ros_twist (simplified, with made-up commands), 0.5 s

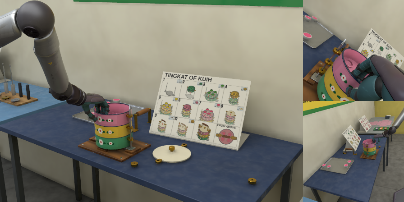R 499 -164 157, 34 0 -94, 94 1 34, 9, tips 15 33 124, 21 59 126, 4 56 124, -13 56 122, -27 65 109. Base. Camera -484 -1198 659, 76 58 -30, 61 -80 -1

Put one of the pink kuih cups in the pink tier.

twist: {linear: {x: 0.000, y: 0.001, z: 0.006}, angular: {x: 0.00, y: 0.00, z: 0.00}}
gripper: {position: 0.027}
thumb: {thumb_x: 0.000, thumb_y: -0.004, thumb_z: 0.001}
index: {index_x: 0.000, index_y: 0.007, index_z: 0.000}
middle: {middle_x: 0.000, middle_y: 0.010, middle_z: 0.001}
ring: {ring_x: 0.000, ring_y: 0.013, ring_z: 0.000}
little: {little_x: 0.000, little_y: 0.003, little_z: 0.000}
cmd_vel: {linear: {x: 0.000, y: 0.000}, angular: {z: 0.000}}
